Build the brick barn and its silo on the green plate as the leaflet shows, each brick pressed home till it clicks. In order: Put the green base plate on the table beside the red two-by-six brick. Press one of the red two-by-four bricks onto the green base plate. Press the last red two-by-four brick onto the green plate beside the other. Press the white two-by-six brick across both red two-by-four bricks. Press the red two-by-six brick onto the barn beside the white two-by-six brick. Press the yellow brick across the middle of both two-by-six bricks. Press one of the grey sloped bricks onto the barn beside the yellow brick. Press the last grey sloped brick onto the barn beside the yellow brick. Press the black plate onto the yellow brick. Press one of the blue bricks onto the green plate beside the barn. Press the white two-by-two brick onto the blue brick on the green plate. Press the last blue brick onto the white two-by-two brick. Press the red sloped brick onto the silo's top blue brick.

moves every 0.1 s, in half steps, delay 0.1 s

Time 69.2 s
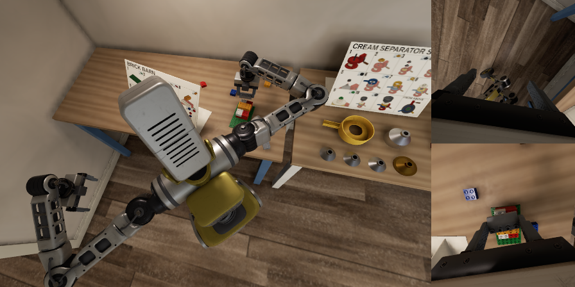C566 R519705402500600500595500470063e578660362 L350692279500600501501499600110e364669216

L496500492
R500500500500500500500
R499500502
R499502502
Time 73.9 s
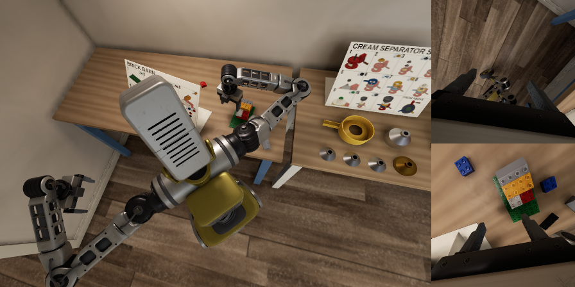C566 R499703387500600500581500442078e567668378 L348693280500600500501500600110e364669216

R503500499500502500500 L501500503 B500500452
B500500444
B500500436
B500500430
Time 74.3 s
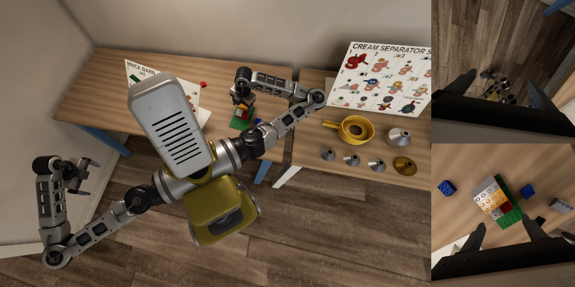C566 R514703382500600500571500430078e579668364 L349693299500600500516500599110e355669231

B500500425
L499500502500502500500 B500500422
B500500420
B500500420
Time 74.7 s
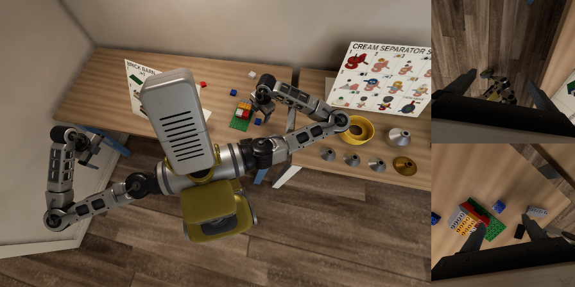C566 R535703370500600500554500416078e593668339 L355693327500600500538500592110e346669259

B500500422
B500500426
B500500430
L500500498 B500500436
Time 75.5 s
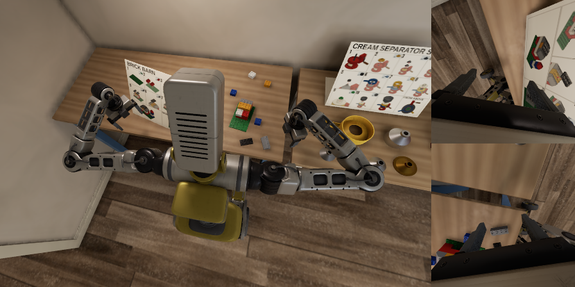C566 R563703340500600500518500402078e605668287 L380693369500600500571500571110e346669311

B500500484
R498500502 L498500498500498500500
hold
hold
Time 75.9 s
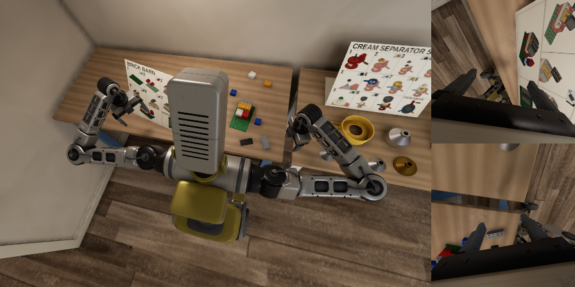C566 R565703337500600500514500401078e605668280 L383693372500600500573500568110e348669318

hold
R483506506500500500503
R464514512500500500507
R441522522
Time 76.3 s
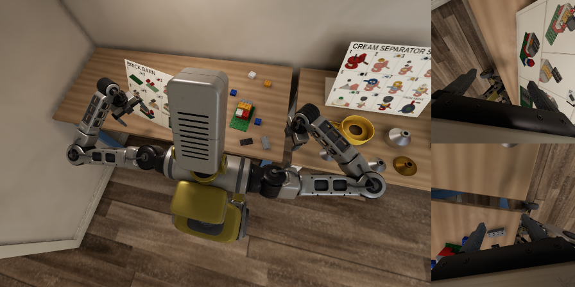C566 R562704338500600500514500401085e605669282 L383693372500600500573500569110e348669318

R426524527500500500503
R416528529e481530605
R420530526e478512593
R441530520500498500500e484500563
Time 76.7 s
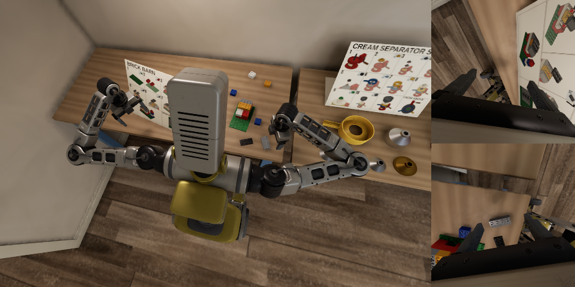C566 R546710343500600499514499401088e603675300 L383693372500600500573500569110e348669318

R466528512e491502533
R487518505
R497508503
hold
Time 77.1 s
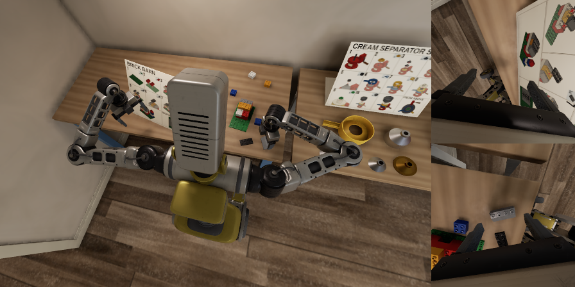C566 R540714345501600499515499401088e600676310 L383693372500600500573500569110e348669318

R500500500
R500502500
R500520498
R500540498
R500544498
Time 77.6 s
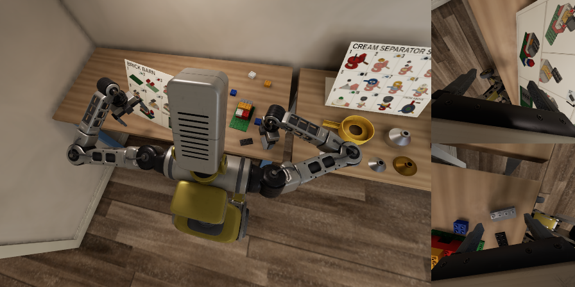C566 R540716345500600499514499401088e600677309 L383693372500600500573500569110e348669318

R500538500
R500528500
R500518500
R500508500
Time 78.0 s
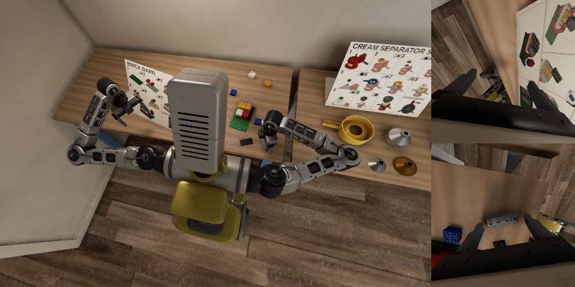C566 R540724345500600499515499401088e600680308 L383693372500600500573500569110e348669318

R500502500
hold
R500500500500500500460
R500502500500500500460
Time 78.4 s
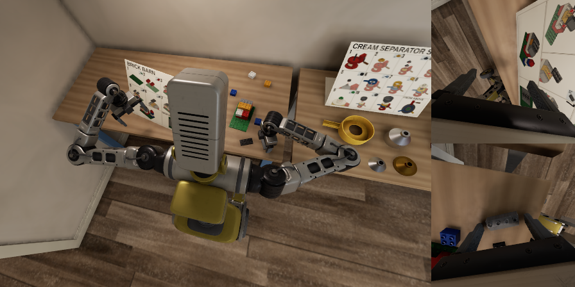C566 R540726345500600499515499401088e600680307 L383693372500600500573500569110e348669318

R500502500500500500460
R500502500500500500490
R500502500500500500490
R500502500500500500490
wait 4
R500482500
R498460502500496500500
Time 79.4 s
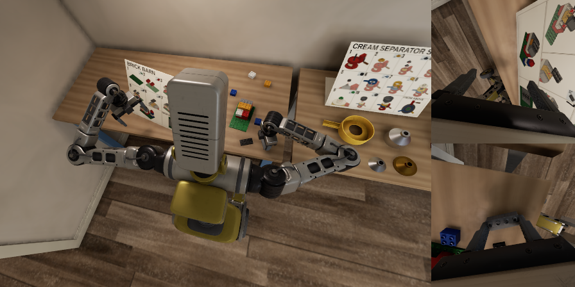C566 R540726345500600499515499401063e600681307 L383693372500600500573500569110e348669318

R492436510500484500500
R484420522500470500500e491460543
R471422544500456500500e480442564
R459434563500448500500e468432577
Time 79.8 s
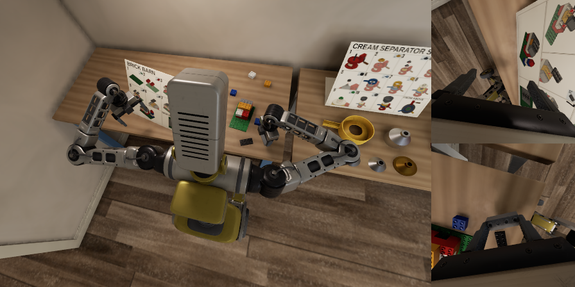C566 R538713348500600500526500403063e599675313 L383693372500600500573500569110e348669318

R448452577500444500500e455440580 Le502500500
R443468585500444502500e446448578
R442486587500444502500e443468573
R442498589502444502500
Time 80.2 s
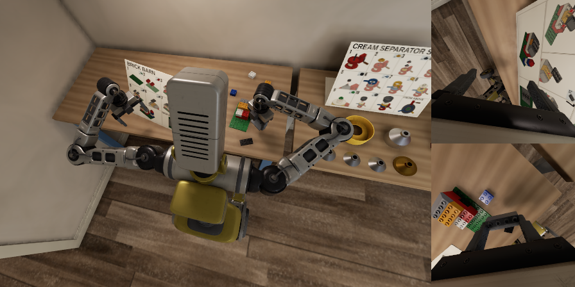C566 R528702363500600499562499421063e590662330 L383693372500600500573500569110e348669318

R443508585502446502500
R447518576502448500500
R463528555502460500500
R480532531502474502500
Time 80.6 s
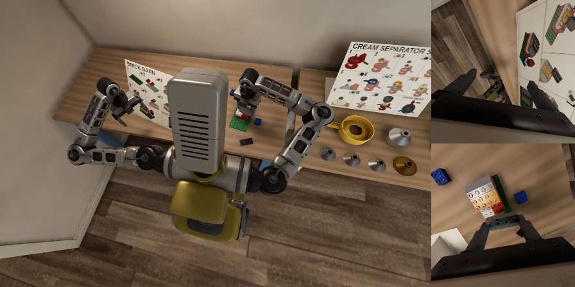C566 R516703381500600499588499452063e576661344 L383693372500600500573500569110e348670318

R492522512
R499510504
R500502500500500500500
hold
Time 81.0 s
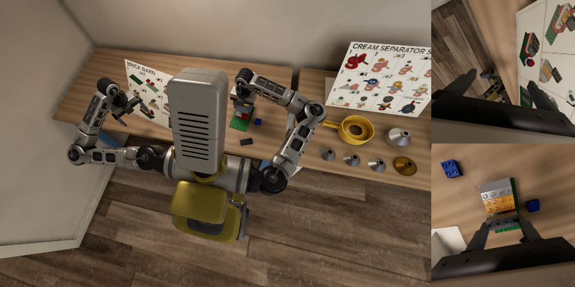C566 R513707385500600500593500462063e573664346 L383693372500600500573500569110e348670318

R500502500
R500514498
R502524498500500498500
R502526502
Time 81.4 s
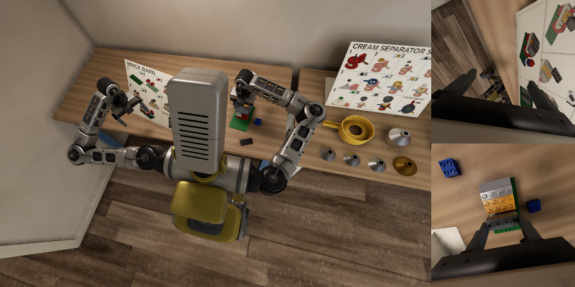C566 R513709384500600500593500463063e573664346 L383693372500600500573500569110e348670318

R501522506
R501516504
R502510502
hold
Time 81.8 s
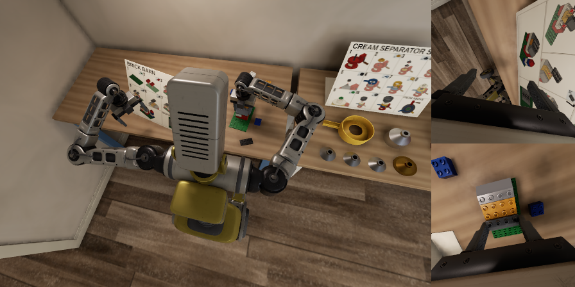C566 R513713385501600500593499463063e573666346 L383693372500600500573500569110e348670318

R504502501
R500502502
R497504503
R496512501
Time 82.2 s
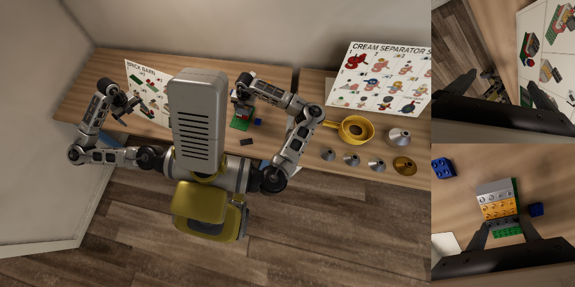C566 R514714385501600500593499462063e573667346 L383693372500600500573500569110e348670318

R500520498
R500528498
R500534498
R500530498
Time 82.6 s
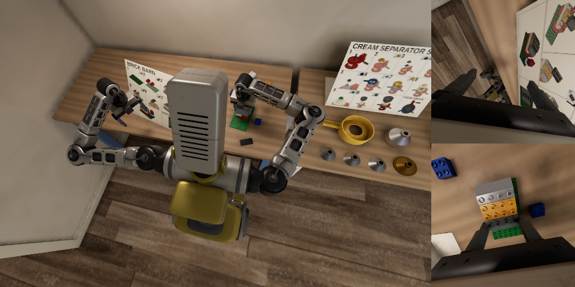C566 R514714386501600501593500462063e573667346 L383693372500600500573500569110e348669318

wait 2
R499516496
R499504496498500500515
R499502496
hold
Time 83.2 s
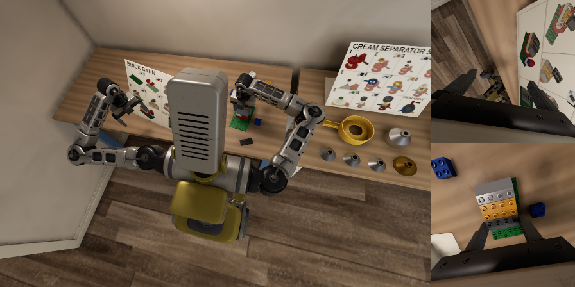C566 R513715385501600500593499462077e573667346 L383693372500600500573500569110e348670318

hold
R500496500
R500482500
R501466496
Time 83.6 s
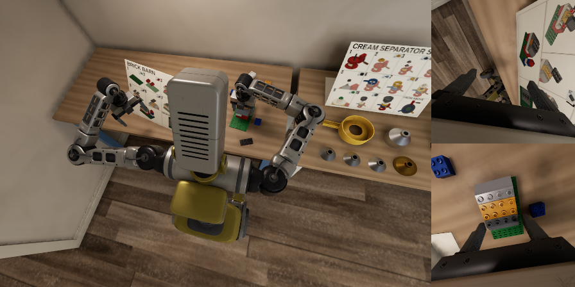C566 R513715385501600500593500462078e573667346 L383693372500600500573500569110e348670318

R502456473500494500500
R504458446500486500503
R507472421500476500500
R509488406498468500504
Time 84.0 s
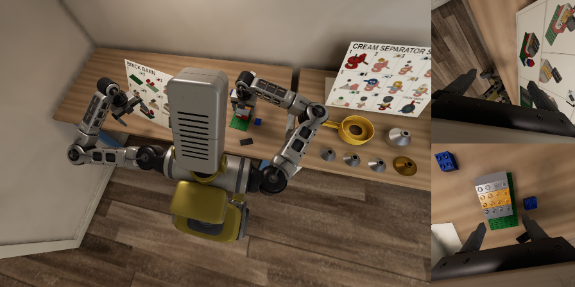C566 R514706379500600501594500467081e576664344 L383693372500600500573500569110e348670318

R510502399498462500500
R508516400498460500503
R506532410498462500500
R506544427498464500500
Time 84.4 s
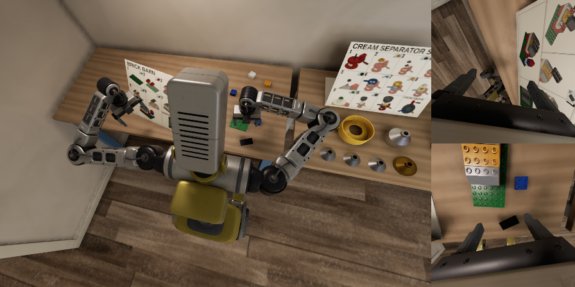C566 R516706359500600501600500492088e583664337 L383693372500600500573500569110e348670318

R504546454498472500500
R501538479498482500500
R499522494500490500500
hold
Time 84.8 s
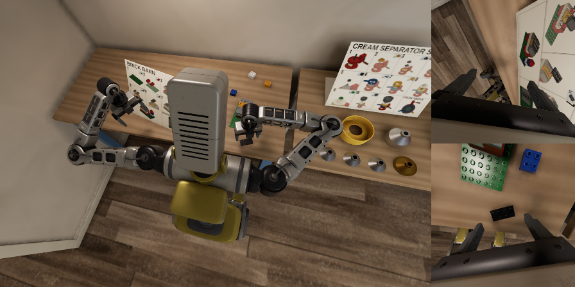C566 R517715348500600500599500513088e587670333 L383693372500600500573500569110e348670318

R500502500500500500500
R500500502
R500504502
R500522500
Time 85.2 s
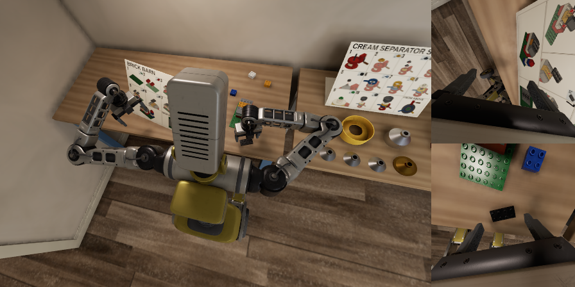C566 R517716348500600500599500515088e587670333 L383693372500600500573500569110e348670318

R500544500
R500546500
R500536500e503512495
R500526500
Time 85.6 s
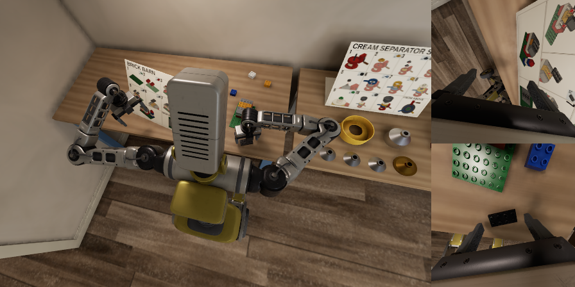C566 R517723348500600500599500515088e587674333 L383693372500600500573500569110e348670318

R500516500
R500508500
hold
hold
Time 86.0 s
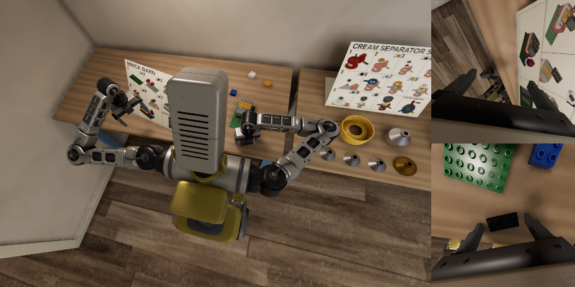C566 R517727348500600500599500514088e587675332 L383693372500600500573500569110e348669318

R500500500500500500460
R500500500500500500460
R500502500500500500460
R500502500500500500490
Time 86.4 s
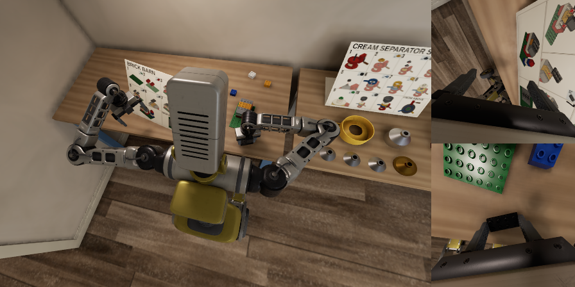C566 R517727348500600500599500514063e587675332 L383693372500600500573500569110e348669318

R500502500500500500490
R500502500500500500490
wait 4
R500484500
R500462502500502500500
R500436508500508500500
R499422521500514500500
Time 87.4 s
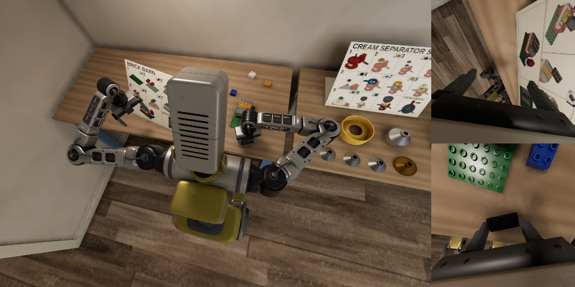C566 R517723348500600500599500514063e587674333 L383693372500600500573500569110e348669318

R500420545500520500500
R499430568500526500500
R499448586500530500500
R499466597500530500500
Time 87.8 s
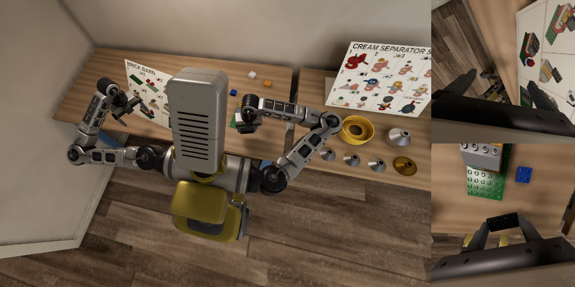C566 R517707357500600500600500500063e584665336 L383693372500600500573500569110e348669318

R501482602500528500500
R501494602500528500500
R500508598502528498500
R500518588502528498500
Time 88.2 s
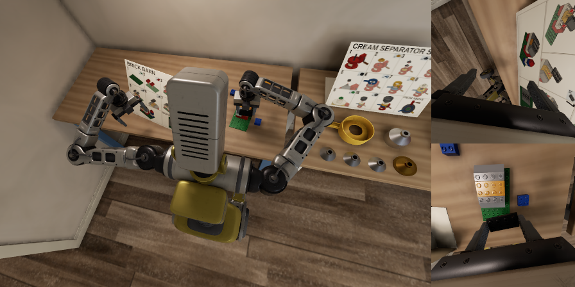C566 R516702378499600499598500478063e577663343 L383693372500600500573500569110e348669318

R500526562502520500500
R502530534502512500500
R502522516502506500500
hold
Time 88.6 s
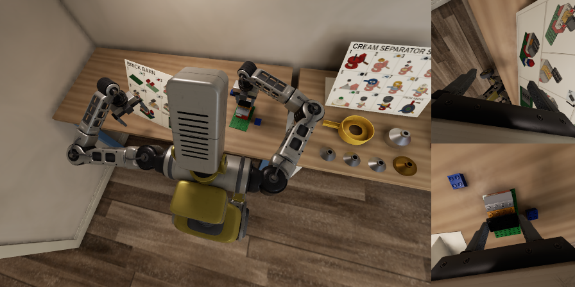C566 R517707392500600499593499463063e571664347 L383693372500600500573500569110e348669318

hold
hold
R500510502
R501518504502500502500
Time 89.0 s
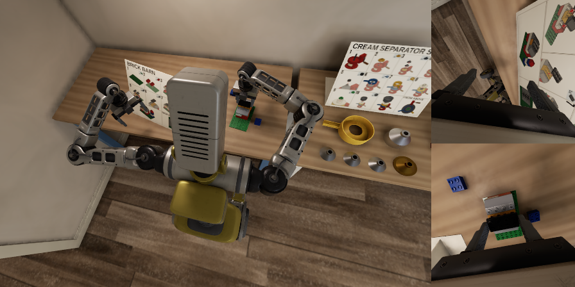C566 R517708393500600500593500462063e571664347 L383693372500600500573500569110e348669318

R501516504
R501506504
R498502502
R498502498
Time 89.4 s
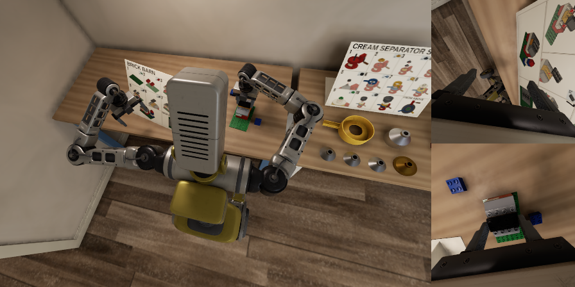C566 R517710394500600500593500462063e571666347 L383693372500600500573500569110e348669318

R497502497500500500500
R501502494
R503502497
R504504501
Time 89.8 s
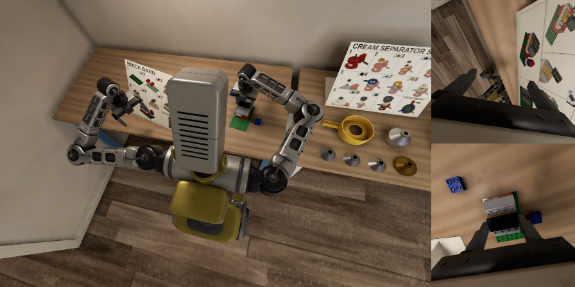C566 R517710393500600501593500462063e571666347 L383693372500600500573500569110e348669318

R502510502
R498520502
R498528500
R498532500
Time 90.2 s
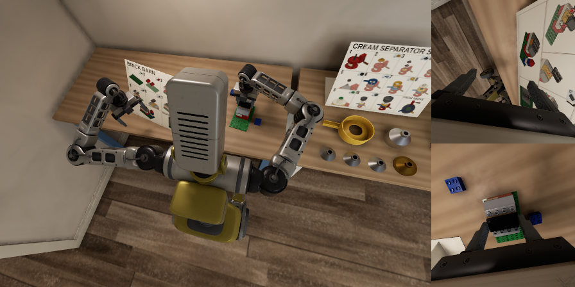C566 R517710393500600501593500462063e572666347 L383692372500600500573500569110e348669318

R498528500
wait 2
R498516500
R498504500498500500514
R498502500
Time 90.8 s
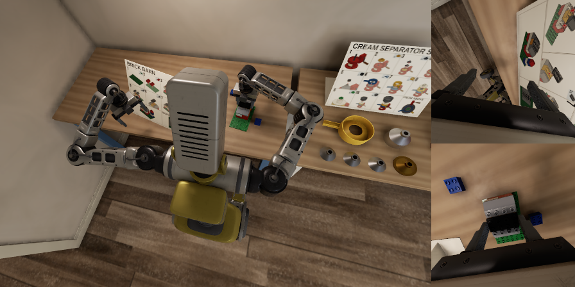C566 R517711393500600501593500462068e572666347 L383693372500600500573500569110e348669318

hold
hold
R500496502
R500482502
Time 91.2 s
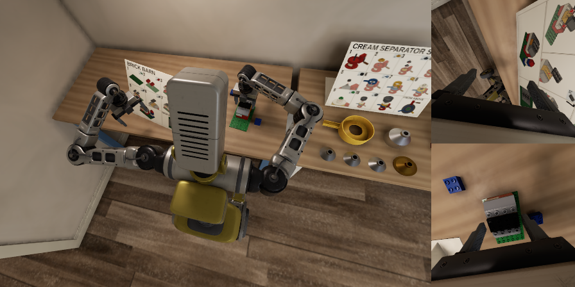C566 R517711393500600500593500462077e571666347 L383693372500600500573500569110e348669318

R502466500
R506448492
R517438484e512460489
R536454461500498500500e540456466
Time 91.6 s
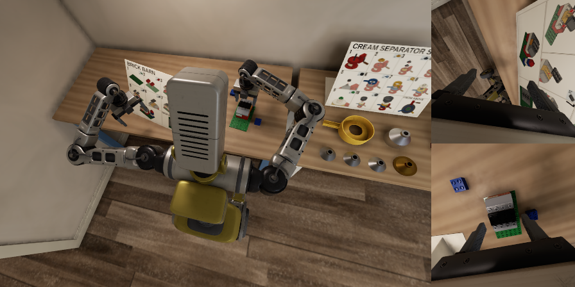C566 R517705393500600500593500462077e572663347 L383693372500600500573500569110e348669318

R554482441500496500485e562474447
R563510432498494500500
R560532437498494500471
R541554456498494500500
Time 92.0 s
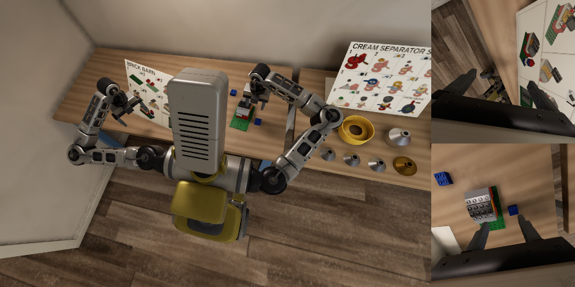C566 R529700380500600500594500465049e583658337 L383693372500600500573500569110e348670318

R521566477
R508562490500498498500
R502544498
R500522500
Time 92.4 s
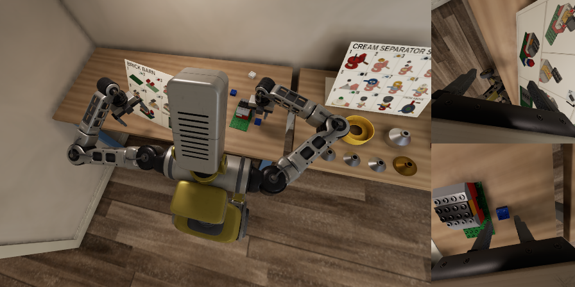C566 R533713375500600500595500467047e589664330 L383693372500600500573500569110e348670318

hold
hold
hold
R498522500
R498542500500498500500
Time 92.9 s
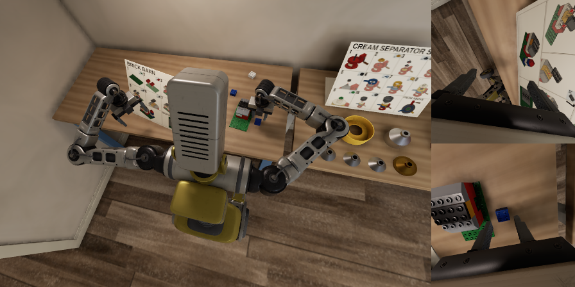C566 R533715375500600500595500467047e589666330 L383693372500600500573500569110e348670318

R500548498
R500538500
R500528500
R500518500
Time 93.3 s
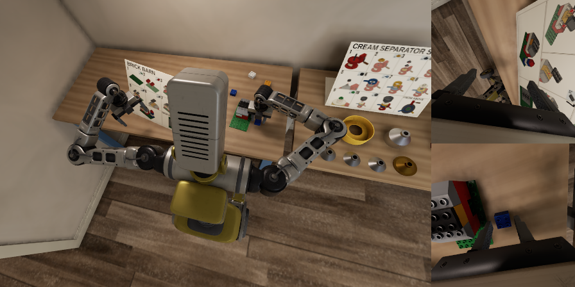C566 R533723375500600500595500468047e589670330 L383693372500600500573500569110e348670318

hold
R500502500
R500500500500500500460
R500500500500500500460
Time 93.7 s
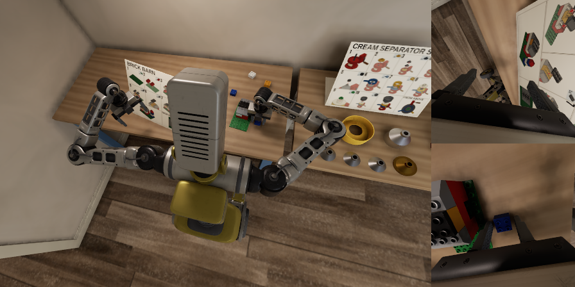C566 R533726375500600500595500468047e589671330 L383693372500600500573500569110e348670318

R500502500500500500468
hold
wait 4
R500486498
R498468492
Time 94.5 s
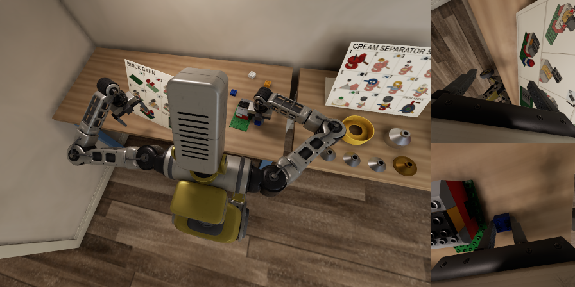C566 R533726375500600500595500468031e589671330 L383693372500600500573500569110e348670318

R489460470500502500500
R475464446498504500500
R452474443500504500500e494482510
R429486457500504500500
